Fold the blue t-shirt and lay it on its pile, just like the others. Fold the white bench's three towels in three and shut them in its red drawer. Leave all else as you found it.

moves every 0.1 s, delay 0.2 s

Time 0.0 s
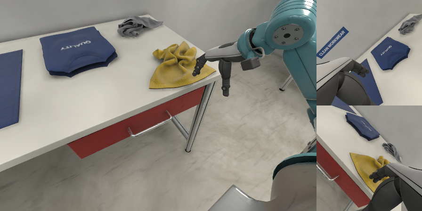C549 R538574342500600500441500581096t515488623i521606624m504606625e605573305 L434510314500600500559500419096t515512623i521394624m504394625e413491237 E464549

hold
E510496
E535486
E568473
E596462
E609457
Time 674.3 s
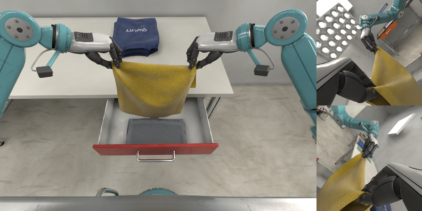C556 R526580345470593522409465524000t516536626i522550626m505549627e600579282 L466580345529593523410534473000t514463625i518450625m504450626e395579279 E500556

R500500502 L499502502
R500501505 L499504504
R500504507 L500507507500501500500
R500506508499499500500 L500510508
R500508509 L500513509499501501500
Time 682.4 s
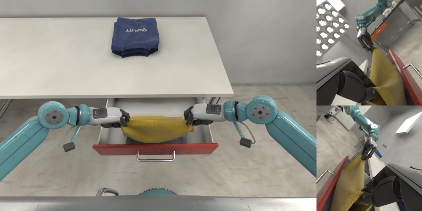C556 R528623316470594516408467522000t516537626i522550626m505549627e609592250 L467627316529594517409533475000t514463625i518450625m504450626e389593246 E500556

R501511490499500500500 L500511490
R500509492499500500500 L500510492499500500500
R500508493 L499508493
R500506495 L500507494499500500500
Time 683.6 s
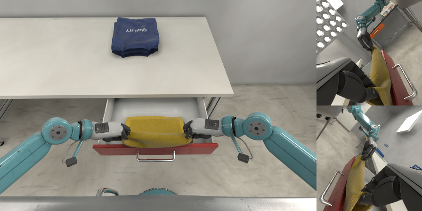C556 R528632308470595513408468524000t516536626i522550626m505549627e609593244 L467636307529595514409532474000t514463625i518450625m504450626e389593240 E500556

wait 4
R500500501 L500500502
R500500503 L499500504499500500500
R500500505499500500500 L499501505
R500500506498500500500 L500501505499500500500
R500501506 L500501505498500500500
R500501507498500500500 L500501506498500500500
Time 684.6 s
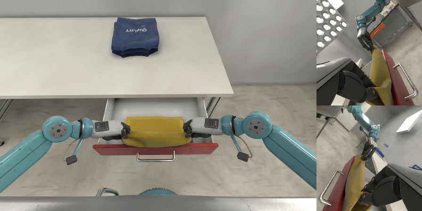C556 R528632310470595512408468524000t516536626i522550626m505549627e609593245 L467636309529595513409531474000t514463625i518450625m504450626e389593242 E500556

R500502508498500500500 L500502508498500500500
R500503509498500500500 L500502508498500500500
R501505509497500499500 L500504508497500500500
R500506509496500499500 L500505508497500501500
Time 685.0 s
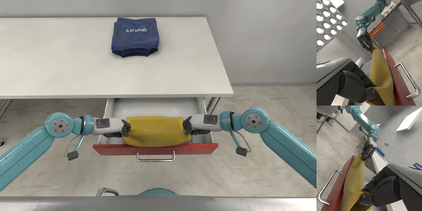C556 R528633312470595510408469525000t516536626i522550626m505549627e607594248 L467637311529595510409531473000t514463625i518450625m504450626e390594244 E500556

R500508509496500499500 L499508508496501501500
R500511509497499499500 L499510508496501501500
R500512509497499499500 L500510508496501501500
R500511509497499499500 L500510508497501501500
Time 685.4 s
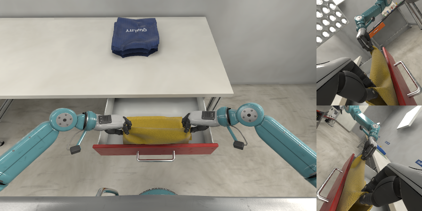C556 R528635316471596505408471526000t516536626i522550626m505549627e605595252 L467639314528596506408529472000t514463625i518450625m504450626e392595248 E500556

R501510508497499499500 L500509508498501501500
R500509508 L500509507498500501500
R500508508499500499500 L500508507498500500500
R500507507499499499500 L500507506
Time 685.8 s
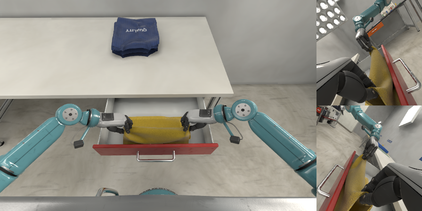C556 R528641320472596500407473526000t516536626i522550626m505549627e601596257 L467644318527596500408526472000t514463625i518450625m504450626e396597253 E500556

R500506506 L499506506499501501500
R500505505499500500500 L499505505
R500504505499500499500 L500504504
R500504504499500499500 L500504504499500500500
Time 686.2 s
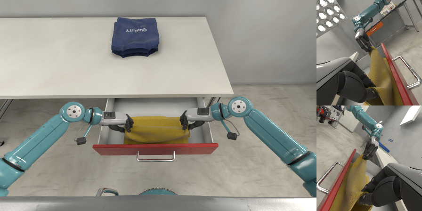C556 R528643322473596498407474525000t516536626i522550626m505549626e599597259 L467647320527596498407525472000t514463625i518450625m504450626e398597255 E500556

R500503504 L500503504
R500503503499500500500 L500502503
L500501501500500501500
hold
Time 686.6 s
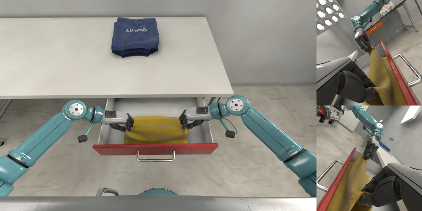C556 R527645324473596497407475526000t516536626i522550626m505549626e597597261 L467648322527596497407525472000t514463625i518450625m504450626e400598257 E500556

hold
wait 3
R501498499499500500500 L500499500499500500500
R501497499498500500500 L500497499498500500500
R500496499497500500500 L500496499498500500500
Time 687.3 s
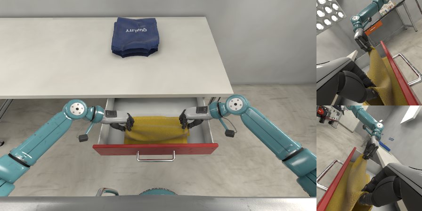C556 R527645325473596496407475526000t516536626i522550626m505549626e597597261 L467648322526597497407524472000t514463625i518450625m504450626e400598258 E500556

R500495499496500500500 L499495499498500500500
R500494499495500500500 L499494499497499500500
R501493498494500499500 L500493499496499500500
R501493497494501499500 L500493498495499500500
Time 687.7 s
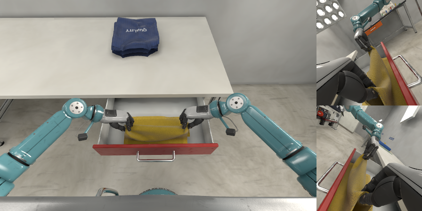C556 R527644324473596492407476527000t516536626i522550626m505549626e597597262 L467647322526596494407523472000t514463625i518450625m504450626e399597258 E500556

R500493497493501500500 L500493497495500500500
R500494496491501500500 L500493497495500500500
R500494495490501500500 L500494497494499500500
R500496494490501500500 L499496495494499500500
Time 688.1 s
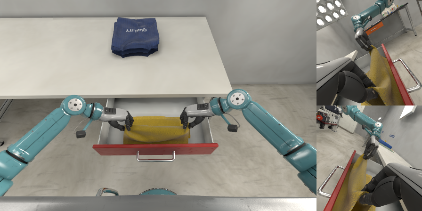C556 R528641322474595482407480530000t516536626i522550626m505549626e597595265 L467644320526596487407521469000t514463625i518450625m504450626e399596260 E500556

R500497493490500500500 L500497494495499500500
R500497492490500499500 L500497493495499500500
R500498492490501499500 L500498493494499500500
R500499492490501500500 L500498493495500500500
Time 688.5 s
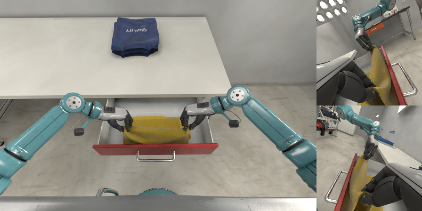C556 R528639319474591469407485533000t516536626i522550626m505549626e597594267 L467642318527594480408519466000t514463625i518450625m504450626e398595260 E500556

R501499493490500500500 L500499494495500501500
R500500495491500500500 L500499496495500501500
R500501497492500499500 L500500499496499500500
R500503498493500500500 L500503499496499500500
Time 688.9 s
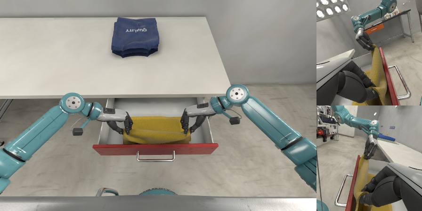C556 R528638315474586456407490536000t516536626i522550626m505549626e596594268 L467641315526593473408515464000t514463625i518450625m504450626e398595260 E500556

R500506498494500500500 L500505499496500500500
R500507499495500500500 L500506500497500500500
R501507500496500500500 L499506501498500500500
R500507500497500500500 L499506500498500500500
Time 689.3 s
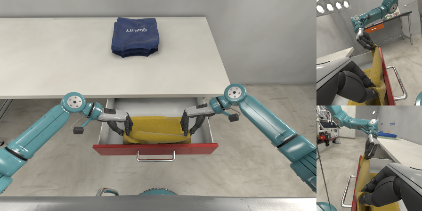C556 R528639314474582448407494537000t516536626i522550626m505549626e594595269 L467642314526591468408514463000t514463625i518450625m504450626e399595261 E500556

R500506500497500499500 L500505500498500500500
L500503500
hold
hold
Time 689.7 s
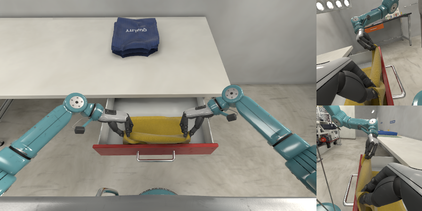C556 R528642314474579444407496537000t516536626i522550626m505549626e592595271 L467645314527590465408513463000t514463625i518450625m504450626e400596262 E500556

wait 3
R500502500 L500501501
R500504500
R500505500 L500502502
R500505501 L499502502
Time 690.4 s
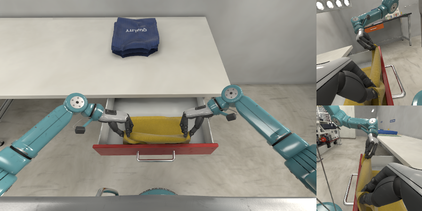C556 R528643314474579444407496537000t516536626i522550626m505549626e592595271 L467645315527590465408513463000t514463625i518450625m504450626e400596262 E500556

R500505502 L499503502
R500505502 L499503502
R500506502 L499503503
R500507503501500500500 L499504503
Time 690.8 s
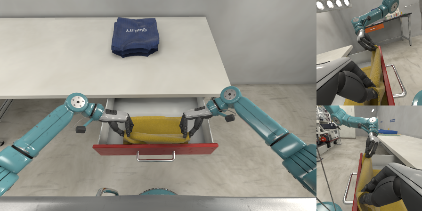C556 R528645314474579444407496537000t516536626i522550626m505549626e591595271 L467646315527590465408513463000t514463625i518450625m504450626e401596263 E500556

R499507504502500500500 L499505504
R499507505503500500500 L499506506501500500500
R499507507504500501500 L499506507502501500500
R500508509505499501500 L499507508503501500500
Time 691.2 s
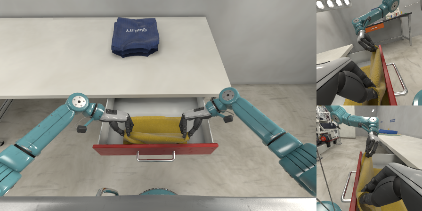C556 R527648315474579445407496537000t516536626i522550626m505549626e589596272 L467648317527590465408513463000t514463625i518450625m504450626e402596264 E500556

R500508511505499500500 L499507509503500500500
R499508512505500500500 L499508510503500500500
R499508512505500500500 L499508511503501500500
R499507512505499500500 L498508511
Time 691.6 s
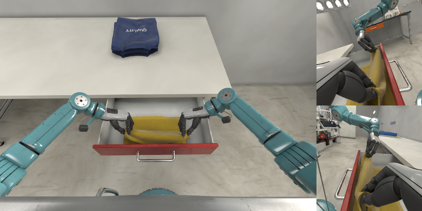C556 R527651320474583450407492536000t516536626i522550626m505549626e586596274 L466651321527591468408514464000t514463625i518450625m504450626e405597266 E500556

R499506512505499500500 L498507510502500500500
R499507511505499500500 L499507509503500500500
R500507510505500500500 L499507509503501501500
R500506510505500499500 L499506509503501501500
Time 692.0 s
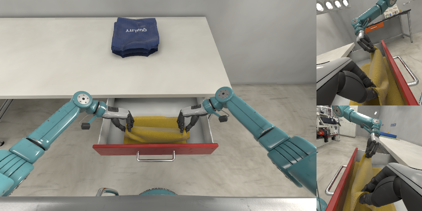C556 R527654325474586456407489534000t516536626i522550626m505549626e582595277 L466654325527592471408516465000t514463625i518450625m504450626e408597269 E500556

R500505510505499499500 L500506508
R500505508505499500500 L499505508502500500500
R499504507504500500500 L499504507502500500500
R499503507503500500500 L500504506502500501500
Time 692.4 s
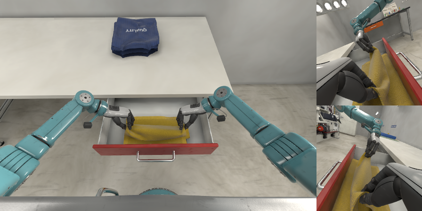C556 R526657330475589462406487532000t516536626i522550626m505549626e580595279 L465657329526593474407517467000t514463625i518450625m504450626e411597272 E500556

R500503507503500500500 L499504505502501501500
R500503506503500500500 L499503505
R500502504502499499500 L500502504501500500500
R500502504502499499500 L500502503
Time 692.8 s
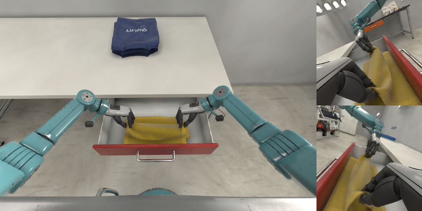C556 R526659332475591466406486532000t516537626i522550626m505549626e579594280 L465659331525594476407517468000t514463625i518450625m504450626e412596273 E500556

R500502503502500500500 L499502503501500500500
R500501503 L500501503
R500500502501500500500 L500501501
R500500501
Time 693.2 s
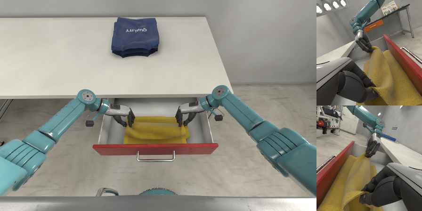C556 R526660334475592469406485531000t516537626i522550626m505549626e577594281 L465660333525594478407518469000t514463625i518450625m504450626e414596275 E500556

hold
hold
R500499498499500500500 L500499499
R500497496498500500500 L500497497
R500495494497500500500 L499496495499500500500
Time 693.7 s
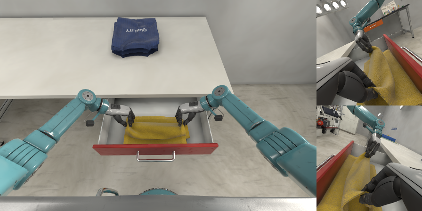C556 R526660335475592469406485531000t516537626i522550626m505549626e577594281 L465660333525594478407518468000t514463625i518450625m504450626e413596274 E500556

R501495493497501500500 L500495494498500500500
R500494492496501500500 L500494494498499500500
R500492491495500500500 L500493493498499500500
R500490489494500500500 L499492491497499500500
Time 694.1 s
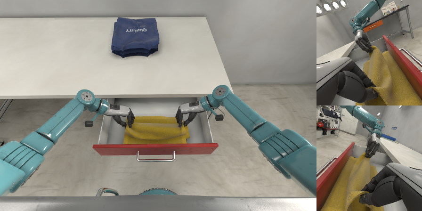C556 R526658332475591466406486532000t516537626i522550626m505549626e579594280 L465658331525594476407517468000t514463625i518450625m504450626e412596273 E500556

R500489488494501501500 L500490489497499499500
R500488487493501501500 L499488489497499499500
R500487486493501500500 L499487488496499500500
R500486486493501500500 L499487488496499500500
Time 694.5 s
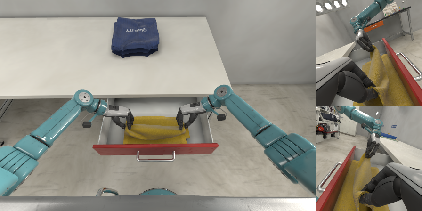C556 R526654328474588460407488534000t516536626i522550626m505549626e582595277 L465655327526593473407516466000t514463625i518450625m504450626e408597270 E500556

R500486486494500500500 L500487488497500500500
R499485488495500500500 L499487489497500500500
R499486489495501499500 L499487491
R499488490495501499500 L499489492498499500500
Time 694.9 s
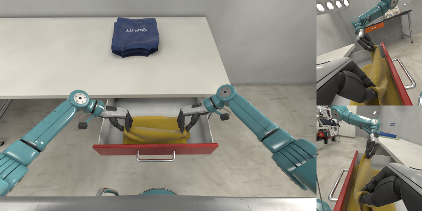C556 R526647321474583451407492536000t516536626i522550626m505549626e587596274 L465648321526591469408514465000t514463625i518450625m504450626e403596266 E500556

R500490491496500500500 L499490492498499500500
R500491494497500500500 L499492494498500500500
R500492495497500500500 L499493495498500500500
R500494496497500500500 L500494496
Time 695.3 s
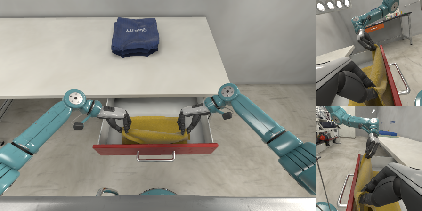C556 R525642317474580446407495537000t516536626i522550626m505549626e590595272 L465644318527590467408513463000t514463625i518450625m504450626e400595263 E500556

R500495497 L500496497
R500498498 L499498498
R500501498 L499500498
R500503498499500500500 L500502498
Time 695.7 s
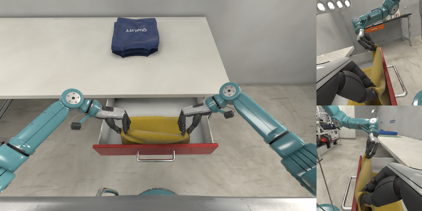C556 R525640315474579444407496537000t516536626i522550626m505549626e591595272 L465642316527590465408513463000t514463625i518450625m504450626e399595263 E500556

R500504499 L500503499
R500505499 L500503499
R500506498 L499504499
R500506498 L499504498
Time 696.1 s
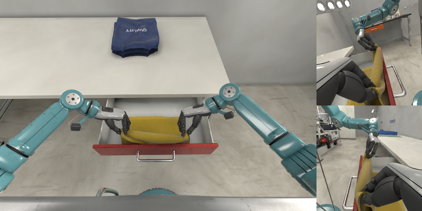C556 R525641314474578443407496537000t516536626i522550626m505549626e590596271 L464642316527590465408513463000t514463625i518450625m504450626e399595262 E500556

R500507498499500500500 L500505498
R500508499 L500505499
R499509499 L499506500
R499508500 L499506501
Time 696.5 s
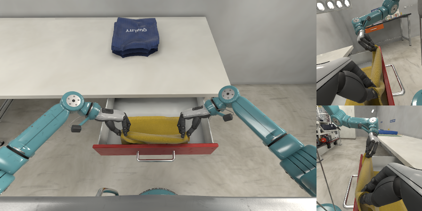C556 R525643314474578443407496537000t516536626i522550626m505549626e590596271 L464644315527590465408513463000t514463625i518450625m504450626e399596262 E500556

R500508500 L500506501
R500508501 L500506502
R500508501501500500500 L499506503
R500507502 L499505504
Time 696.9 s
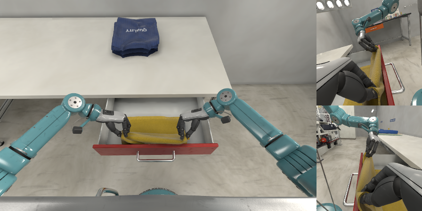C556 R525647313474578443407496537000t516536626i522550626m505549626e588597271 L464647315527590465408513463000t514463625i518450625m504450626e400596262 E500556

R500506502 L499504504
R500504502 L500503503
R500503502 L500503502
R500503502 L499502502
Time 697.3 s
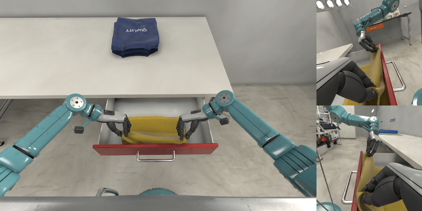C556 R525650314474578443407496537000t516536626i522550626m505549626e586597272 L464649317527590465408513463000t514463625i518450625m504450626e402597263 E500556

R500503501501500500500 L499502502
hold
hold
hold
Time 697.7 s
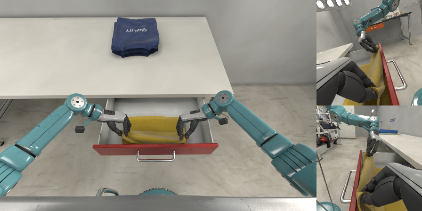C556 R525651315474578444407496537000t516536626i522550626m505549626e586597272 L464650317527590465408513463000t514463625i518450625m504450626e402597263 E500556

hold
R500500502 L500500501
R500501503501500500500 L500501503
R500501505502500500500 L500502504501500500500
R500501505502500500500 L499502504
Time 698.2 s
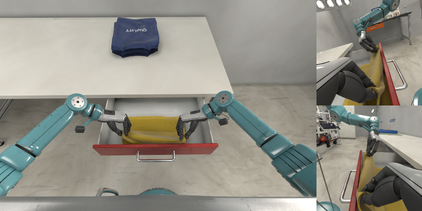C556 R525651315474579444407496537000t516536626i522550626m505549626e586597272 L464650317527590465408513463000t514463625i518450625m504450626e403597264 E500556

R500500506502500500500 L499502505501500500500
R500501507503499500500 L500502506501500500500
R500501508504499500500 L500503506502500500500
R500502508504500500500 L500503507502501500500
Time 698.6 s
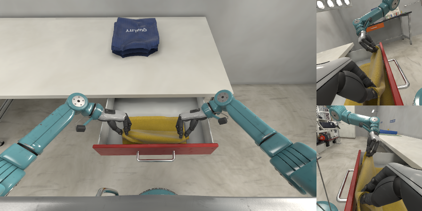C556 R525652317474580446407494537000t516536626i522550626m505549626e585597273 L464651319527590466408513463000t514463625i518450625m504450626e404597265 E500556

R500502509504500500500 L500504508502501500500
R501503510505499500500 L500505508502500500500
R501504512505499500500 L499505509503500500500
R500504512505500500500 L499506510503501500500
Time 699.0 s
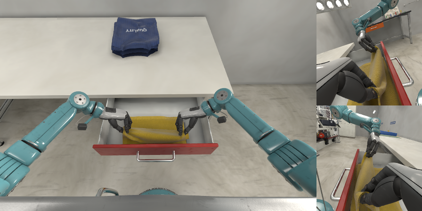C556 R524653321474583451407492536000t516536626i522550626m505549626e583597275 L464652322527591468408515464000t514463625i518450625m504450626e406597267 E500556

R500505513506500500500 L500507510503501501500
R500507512506499500500 L500507510503501501500
R500507513507499500500 L500507510503501501500
R500508513507499500500 L500508510503501500500
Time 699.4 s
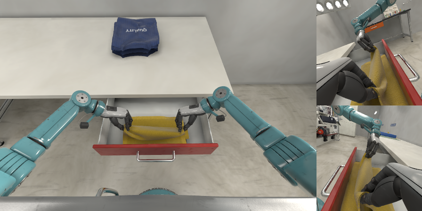C556 R525655327474587458407489534000t516536626i522550626m505549626e580595278 L464655327526592472407516466000t514463625i518450625m504450626e409597270 E500556

R501509512507499500500 L500509511504500500500
R500508512506499499500 L500508511504500501500
R500507513506499499500 L500507511503501501500
R500507512505499499500 L500507511503501501500
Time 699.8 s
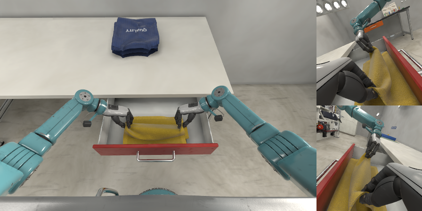C556 R525658332474590465406486532000t516537626i522550626m505549626e578595280 L464659331526593476407517468000t514463625i518450625m504450626e412596273 E500556

R500506512505500500500 L500507510
R501505511505500500500 L500505509502501501500
R501505510504499500500 L500504508503501501500
R500504509503499499500 L500504508
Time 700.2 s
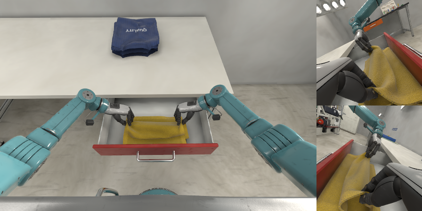C556 R525662338475593473406484530000t516537626i522550626m505549626e573593284 L464662336525595479406518469000t514463625i518450625m504450626e417595278 E500556

R500504507503499499500 L500504508502500500500
R500503507 L500503507
R500502506502500500500 L500503506
R500502505502500500500 L500503504501500501500
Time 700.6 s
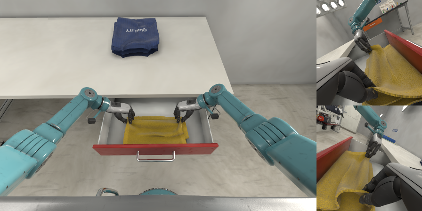C556 R525664341476594477405483527000t516537626i522550626m505549626e569590288 L464664339524595482406518471000t514463625i518450625m504450626e420594281 E500556

R501503504502500499500 L500502504
R500501504502500499500 L500501504501501500500
R500501503
hold
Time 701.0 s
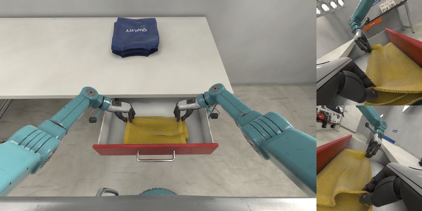C556 R525664344476595479405482527000t516537626i522550626m505549626e567588290 L464665341523596483406518471000t514463625i518450625m504450626e421593283 E500556

R500500500
hold
hold
hold
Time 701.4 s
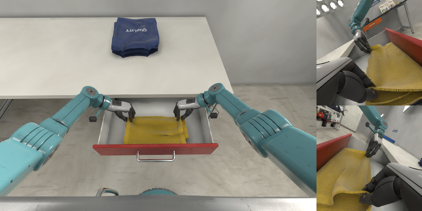C556 R525664344477595480405483527000t516537626i522550626m505549626e566588291 L464665342524596483406518472000t514463625i518450625m504450626e422592284 E500556

R501499500e505504499 Le495504499
Re512512495 L499499500e491509495
Re517519492 Le488515494
Re518522492 Le487518494
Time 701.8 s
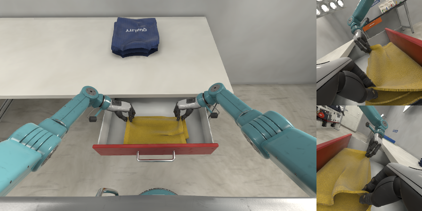C556 R525664344477595480405483527000t516537626i522550626m505549626e567588290 L464664342523596483406518472000t514463625i518450625m504450626e422592284 E500556

R500500500e516521494 L500500500e486518495
Re514518496 L500500501e488516496
R500500500e510513497 Le491512498
Re505508499 L500501500
